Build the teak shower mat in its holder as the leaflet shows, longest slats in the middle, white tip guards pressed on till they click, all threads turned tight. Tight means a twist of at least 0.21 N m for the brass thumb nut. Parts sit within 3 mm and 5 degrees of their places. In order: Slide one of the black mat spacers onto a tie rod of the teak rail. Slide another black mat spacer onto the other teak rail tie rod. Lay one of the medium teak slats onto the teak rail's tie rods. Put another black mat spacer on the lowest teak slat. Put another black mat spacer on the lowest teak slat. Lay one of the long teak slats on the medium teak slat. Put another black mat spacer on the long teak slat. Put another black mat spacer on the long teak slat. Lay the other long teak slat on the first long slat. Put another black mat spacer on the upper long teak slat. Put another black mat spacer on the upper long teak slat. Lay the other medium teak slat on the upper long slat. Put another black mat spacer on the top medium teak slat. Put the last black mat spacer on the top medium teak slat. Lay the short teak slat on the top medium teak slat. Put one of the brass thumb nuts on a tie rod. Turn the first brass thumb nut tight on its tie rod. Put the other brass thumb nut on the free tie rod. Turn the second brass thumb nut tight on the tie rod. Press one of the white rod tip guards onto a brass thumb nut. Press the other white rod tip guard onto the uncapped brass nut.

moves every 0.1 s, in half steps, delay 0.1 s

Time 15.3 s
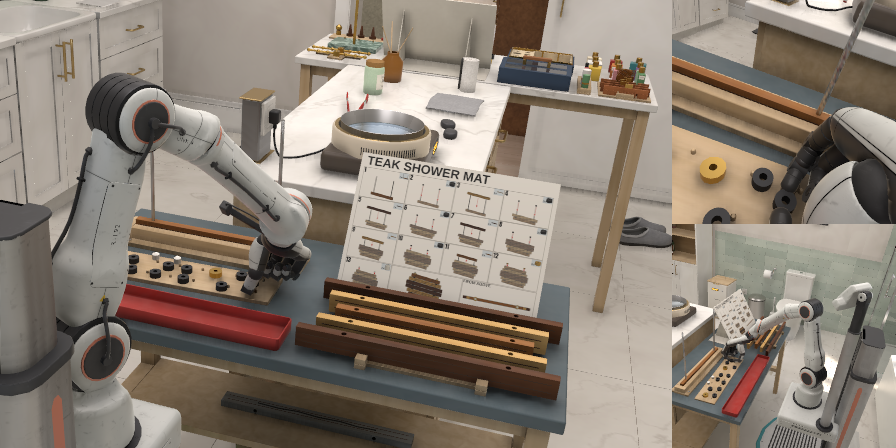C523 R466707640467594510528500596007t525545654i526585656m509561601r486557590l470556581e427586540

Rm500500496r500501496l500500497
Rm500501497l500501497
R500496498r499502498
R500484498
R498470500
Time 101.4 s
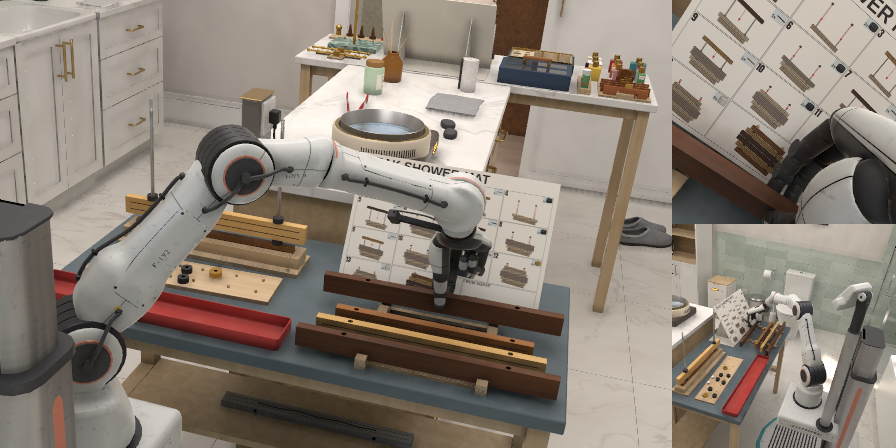C523 R561691616501600501528499596012t521550676i534583678m510584678r486560580l469559573e464604543

R478418506
R452420514
R427428523
R412438528
R410442528
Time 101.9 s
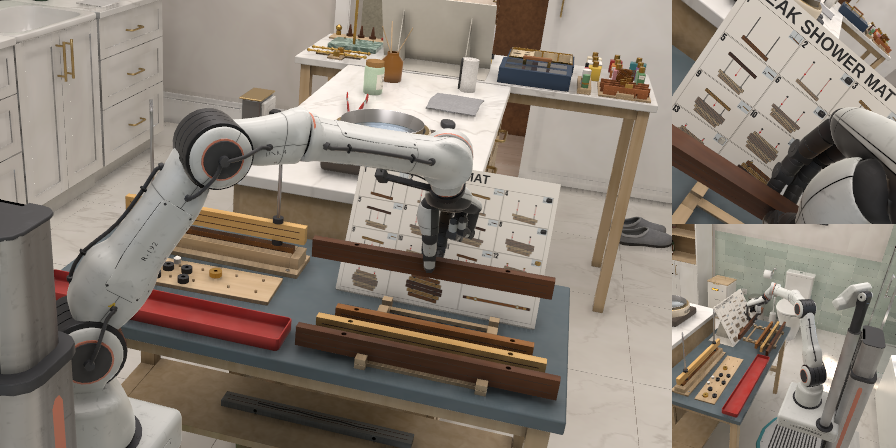C523 R552672619501600501528498596012t521550676i534583678m510584678r486560580l469559573e454597542

R408442529
R408442529
R405444531
R405444531
R408442529
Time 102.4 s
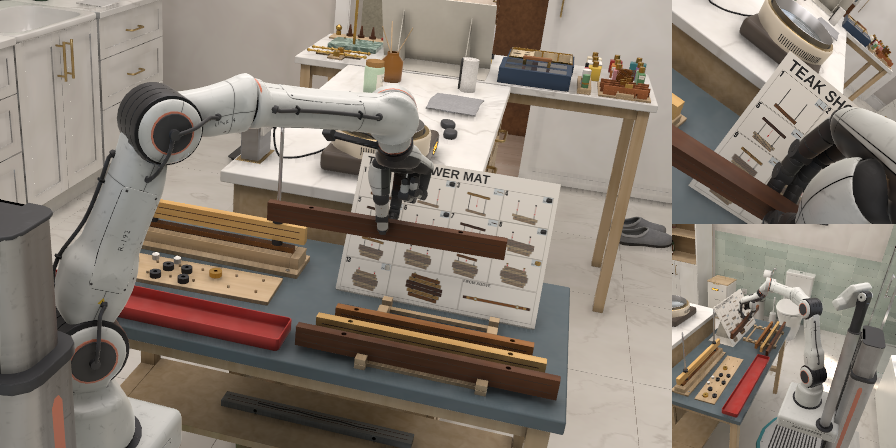C523 R528657627502600501528498596012t521550676i534583678m510584678r486560580l469559573e436588538

R408442529500498502500
R408444529
R408444529
R410442529
R410442529500500502500
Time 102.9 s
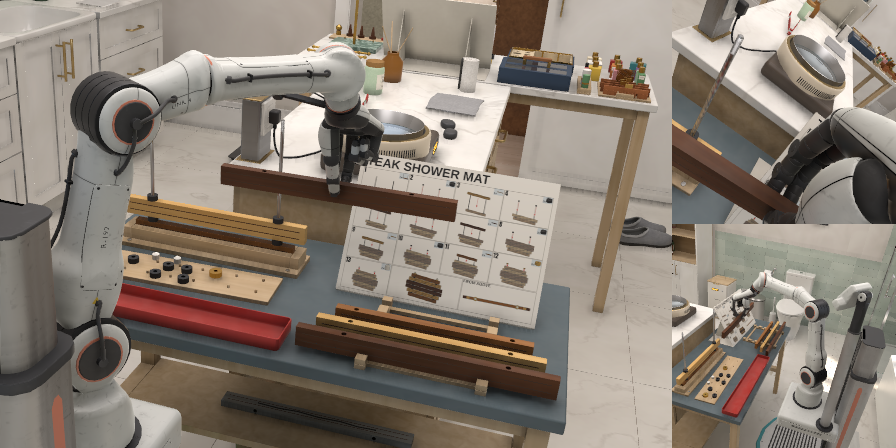C523 R503643636501600501527499596012t521550676i534583678m510584678r486560580l469559573e422584533

R410442529
R410444528
R408444527
R410444528
R410444529
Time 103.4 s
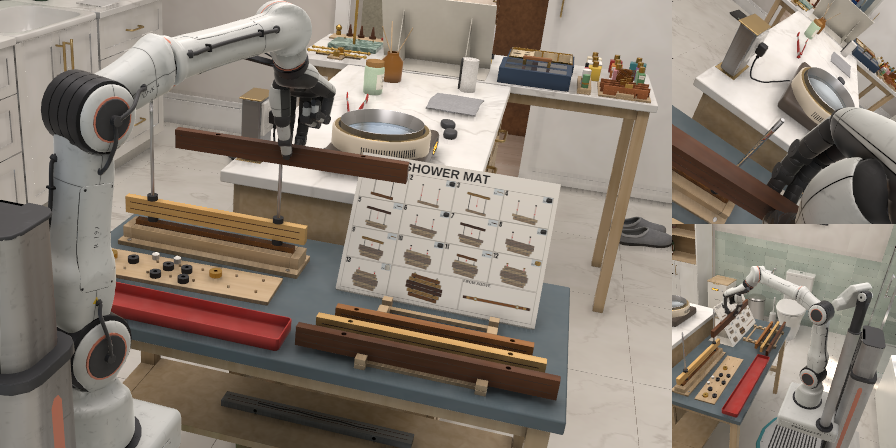C523 R478628644501600500528499596012t521550676i534583678m510584678r486560580l469559573e415583528

R412444530
R410446536
R415450543
R425460551
R441470557
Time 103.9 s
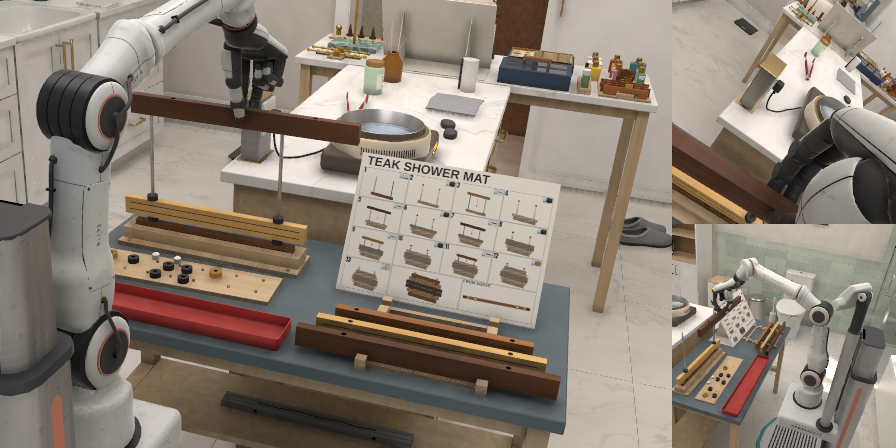C523 R454614654501600500527499596012t521550676i534583678m510584678r486560580l469559573e413583530

R454480560
R464486562
R472492563
R478496565t505534486i496482493r500501499
R486498554
